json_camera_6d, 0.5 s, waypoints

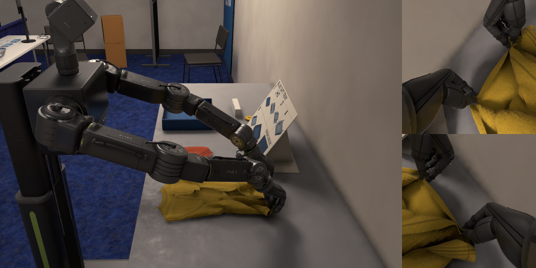R 247 251 1207, 0 89 46, 95 -14 28, 0, tips 12 36 104, 18 41 105, 3 41 106, -10 38 102, -23 40 92. L 241 180 1341, 0 89 46, -96 -12 23, 0, tips 13 -33 105, 19 -43 106, 3 -39 106, -11 -38 102, -23 -40 92. Base. Camera 808, 1 -89 -46
{"right": {"position": [0.247, 0.251, 1.207], "rotation": [-0.318, -0.434, 0.843, 0.948, -0.143, 0.284], "gripper": 0.000, "thumb": [0.012, 0.036, 0.104], "index": [0.018, 0.041, 0.105], "middle": [0.003, 0.041, 0.106], "ring": [-0.010, 0.038, 0.102], "little": [-0.023, 0.040, 0.092]}, "left": {"position": [0.241, 0.180, 1.341], "rotation": [-0.262, 0.444, -0.857, -0.965, -0.123, 0.232], "gripper": 0.000, "thumb": [0.013, -0.033, 0.105], "index": [0.019, -0.043, 0.106], "middle": [0.003, -0.039, 0.106], "ring": [-0.011, -0.038, 0.102], "little": [-0.023, -0.040, 0.092]}, "base": [0.000, 0.000, 0.000]}

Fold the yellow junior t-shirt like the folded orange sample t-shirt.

{"right": {"position": [0.250, 0.257, 1.211], "rotation": [-0.318, -0.442, 0.839, 0.948, -0.139, 0.286], "gripper": 0.036, "thumb": [0.013, 0.010, 0.105], "index": [0.018, 0.064, 0.106], "middle": [0.004, 0.065, 0.106], "ring": [-0.011, 0.066, 0.103], "little": [-0.023, 0.069, 0.092]}, "left": {"position": [0.245, 0.187, 1.344], "rotation": [-0.271, 0.447, -0.852, -0.963, -0.135, 0.235], "gripper": 0.037, "thumb": [0.013, -0.011, 0.104], "index": [0.019, -0.064, 0.106], "middle": [0.003, -0.069, 0.107], "ring": [-0.011, -0.067, 0.102], "little": [-0.023, -0.068, 0.092]}, "base": [0.000, 0.000, 0.000]}
